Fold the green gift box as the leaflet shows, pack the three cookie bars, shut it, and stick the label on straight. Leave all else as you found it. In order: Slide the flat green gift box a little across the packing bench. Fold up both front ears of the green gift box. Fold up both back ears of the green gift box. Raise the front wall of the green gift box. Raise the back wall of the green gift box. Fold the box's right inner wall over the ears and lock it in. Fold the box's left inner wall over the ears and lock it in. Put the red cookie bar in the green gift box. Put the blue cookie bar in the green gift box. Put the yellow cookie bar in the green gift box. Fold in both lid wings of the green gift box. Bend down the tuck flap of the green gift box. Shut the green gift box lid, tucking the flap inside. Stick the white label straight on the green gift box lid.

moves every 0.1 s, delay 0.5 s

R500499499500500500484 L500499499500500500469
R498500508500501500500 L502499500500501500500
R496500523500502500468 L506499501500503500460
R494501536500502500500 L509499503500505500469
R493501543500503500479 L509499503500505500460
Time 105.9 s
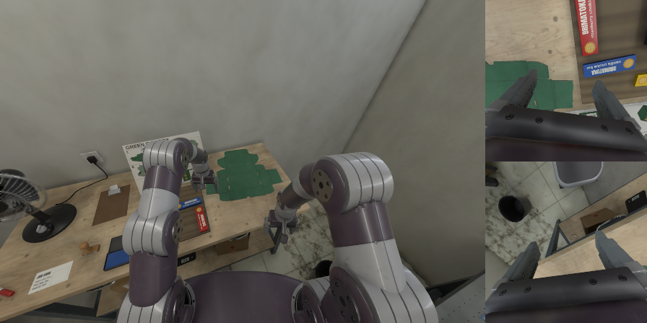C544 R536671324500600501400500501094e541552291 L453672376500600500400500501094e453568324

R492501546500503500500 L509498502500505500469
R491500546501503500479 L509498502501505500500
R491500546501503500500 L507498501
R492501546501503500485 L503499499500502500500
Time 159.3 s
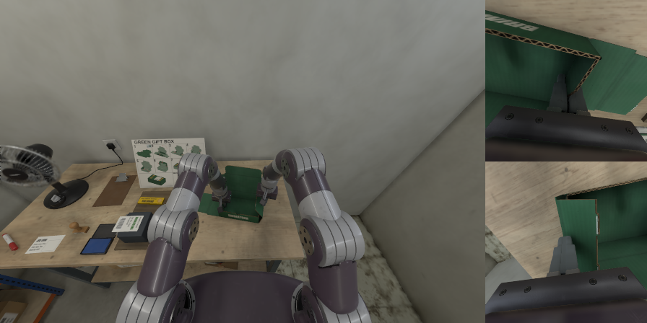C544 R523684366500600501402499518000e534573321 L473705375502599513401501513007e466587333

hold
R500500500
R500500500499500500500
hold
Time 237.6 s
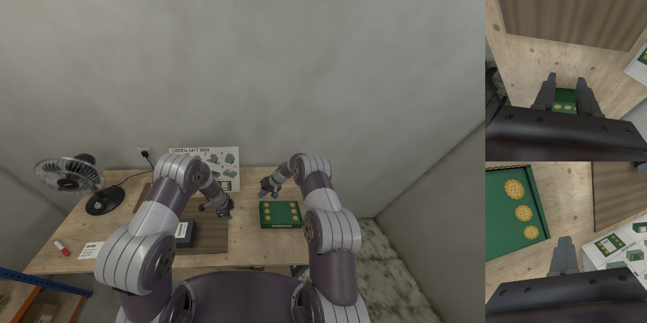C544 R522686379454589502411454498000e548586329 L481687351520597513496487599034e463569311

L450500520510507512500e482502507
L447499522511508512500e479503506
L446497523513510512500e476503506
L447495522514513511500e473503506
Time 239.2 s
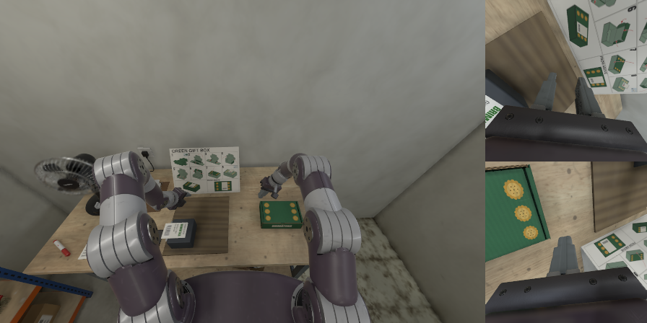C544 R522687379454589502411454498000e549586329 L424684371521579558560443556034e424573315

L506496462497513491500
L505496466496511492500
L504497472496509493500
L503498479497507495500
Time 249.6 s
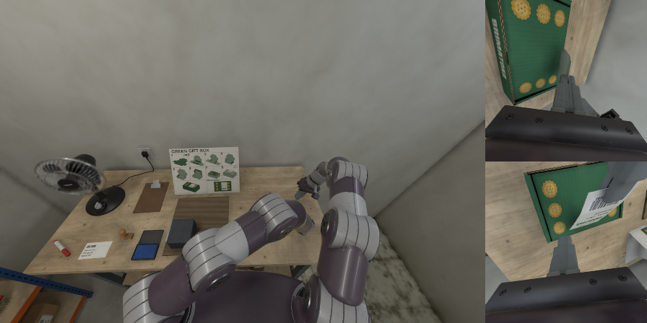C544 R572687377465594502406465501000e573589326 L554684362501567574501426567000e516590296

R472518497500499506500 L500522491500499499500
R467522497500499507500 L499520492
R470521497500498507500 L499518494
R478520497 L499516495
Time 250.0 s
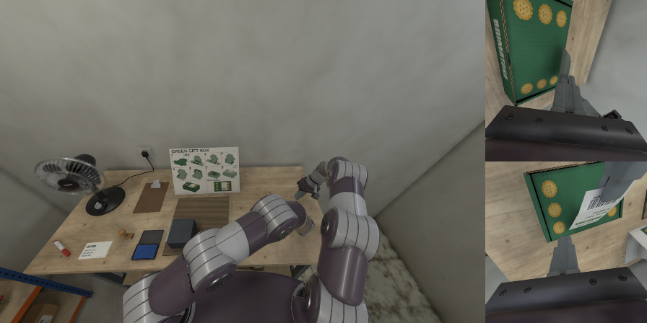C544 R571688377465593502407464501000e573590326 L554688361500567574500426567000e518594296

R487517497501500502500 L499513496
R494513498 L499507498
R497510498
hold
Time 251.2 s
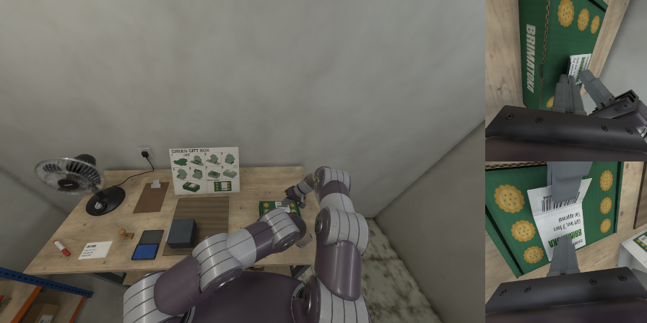C544 R556703376454589501411454498000e569601330 L554701358499567574500426567000e521605295

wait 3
R499502499 L499497496500500500514
R499503499 L499494494
L500489486
L500483486500500500486
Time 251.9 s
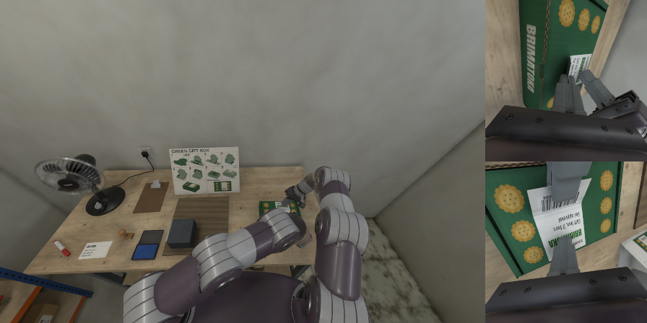C544 R556703376454589501411454499000e569601330 L554701357499567574500426567000e521605295

L499482500
L498485516
L497499528
L497514530
L497521523
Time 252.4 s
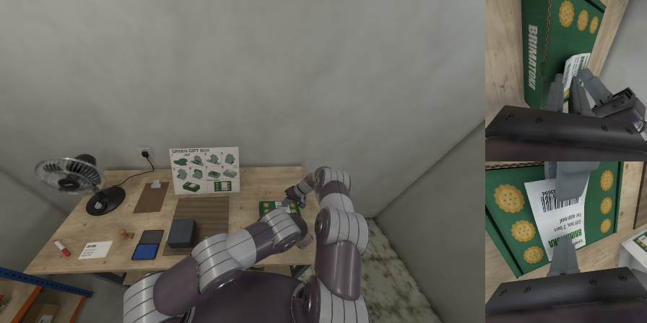C544 R556703376454589501411454498000e569602331 L555698354499567574500426567014e521600293

L498521512
L500517504
L500513501
Re500503502 L499506500e497510499
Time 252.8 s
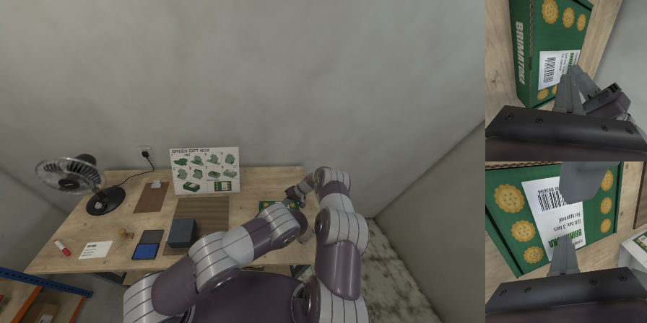C544 R556703376454589501411454498000e569602331 L554695362499568574500426568000e519602299

hold
hold
hold
L499503493
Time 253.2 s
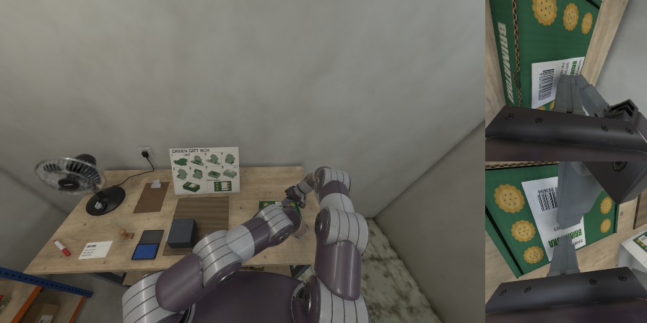C544 R556703376454589501411454498000e569602331 L554704367499567574500426567000e519610301

L499504486
L499504479
L498505476
L498505476
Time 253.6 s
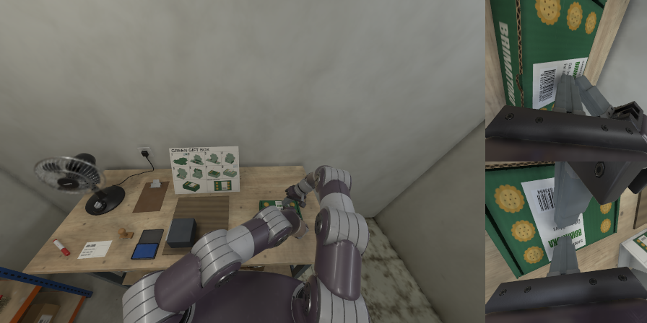C544 R556702376454589501411454498000e569600331 L554703367499567574500426567000e518610300

L497505478
L497505484
hold
hold
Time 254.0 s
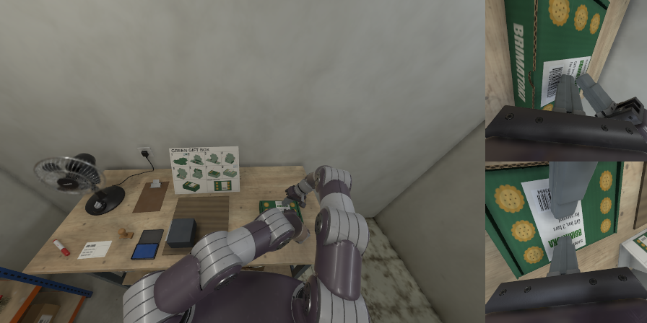C544 R556702376454589501411454499000e569600331 L554703361499566575500425566000e520608297

hold
L494491492
R499500499500500499500 L488478490498500500514
R501489499500500497500 L478471495
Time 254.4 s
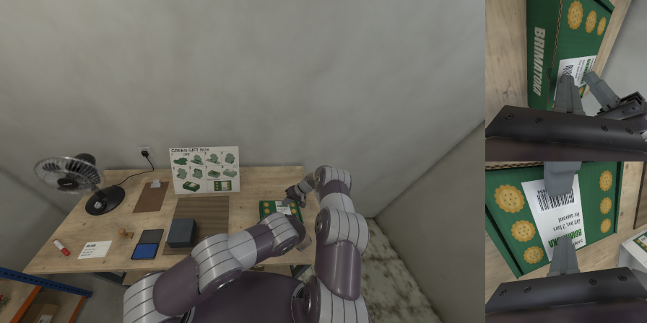C544 R556702376454589501411454499000e569600331 L554703356499566575500425566000e521607294

R506476499500500494520 L465476499499499500526
R517469497500500492500 L454480501500499500500
R529471494500500491538 L447482502500499500521
R540474493500500491500 L445484503
R546476493500500490526 L445485504500500501521
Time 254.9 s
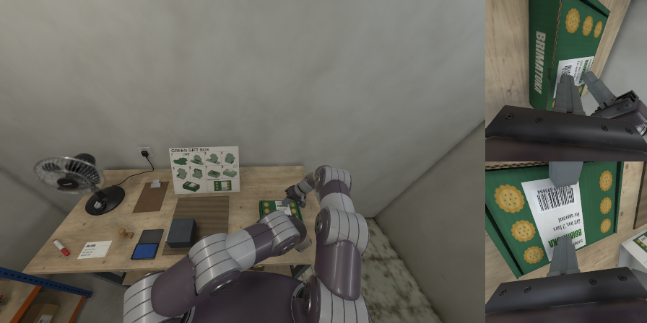C544 R556702376454589501411455498000e569598330 L551697354500567574500426567014e518598293

R548477493500500490500 L446485505
R547477493500500490521 L446485504500499501516
R543479493500500491500 L449487503
R537481493500500492500 L455488502
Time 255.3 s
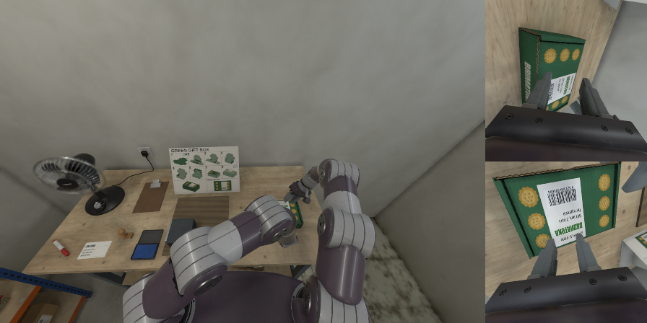C544 R566690374465594501406465499047e571587326 L533689354500567574499426567056e509585296

R523488495500500494500 L472492501
L490497500501500500500
hold
L499500499
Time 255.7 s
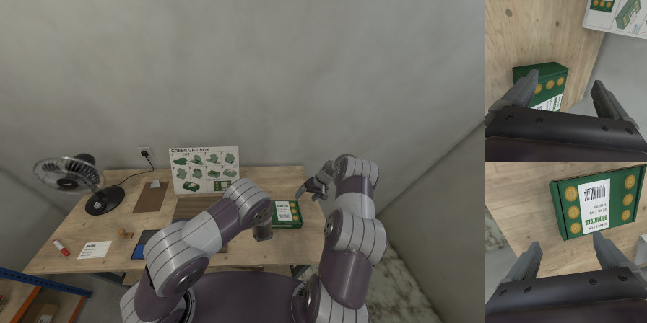C544 R588680372479598502402479499094e576581321 L508683357500568574500426568093e496577301

hold
hold
hold
hold
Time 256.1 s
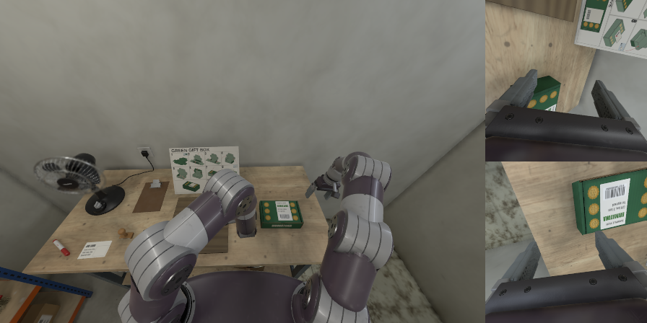C544 R594677371484599502401484499094e578579320 L502681357500567574500426567093e492575302

hold
hold
hold
hold
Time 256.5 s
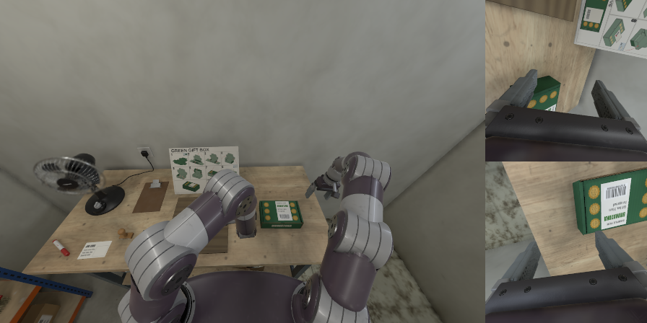C544 R594677371484599502401484499094e578579319 L501681357499567574500426567093e492575302

L499499499
hold
hold
hold
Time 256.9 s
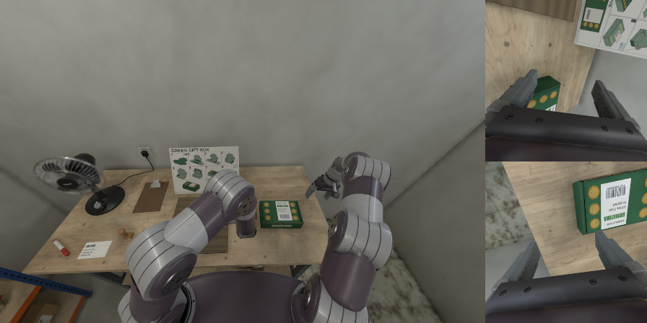C544 R594677371484599502401484499094e578579319 L501681357499567574500426567093e492575302

hold
hold
hold
hold
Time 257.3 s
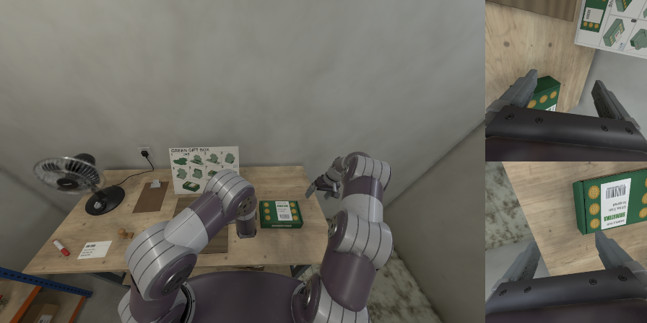C544 R594677371484599502401484499094e578579319 L501681357499567574500426567093e492575302

done
